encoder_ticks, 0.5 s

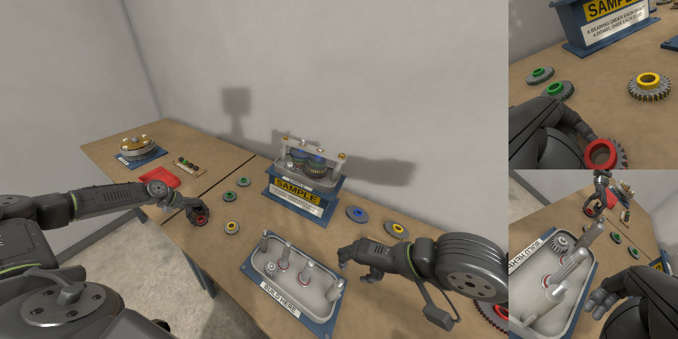R joints 106 62 -117 134 86 -39 1, 378 -119 133, 1 0 -100, 34 94 0, 30, tips 13 18 105, 20 61 105, 6 61 105, -9 34 55, -18 33 49. L joints 41 85 -71 96 132 -36 -39, 422 379 12, -16 -36 -92, -91 41 0, 25, tips 14 -12 105, 13 -62 105, 5 -37 60, -8 -34 53, -18 -33 49. Torso joints 769. Base. Camera 132 34 572, 73 30 -62, 39 -92 0
3257,2759,716,3575,3022,1605,2056,30,13,18,105,20,61,105,6,61,105,-9,34,55,-18,33,49,2510,3020,1245,3137,3546,1644,1599,25,14,-12,105,13,-62,105,5,-37,60,-8,-34,53,-18,-33,49,769,0,0,2048

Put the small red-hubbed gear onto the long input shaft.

3257,2760,716,3576,3022,1605,2057,30,13,17,105,20,61,105,6,61,105,-9,34,55,-18,34,50,2541,3043,1272,3189,3503,1589,1650,10,14,-20,104,13,-55,104,5,-37,55,-8,-34,50,-17,-33,45,769,0,0,2048
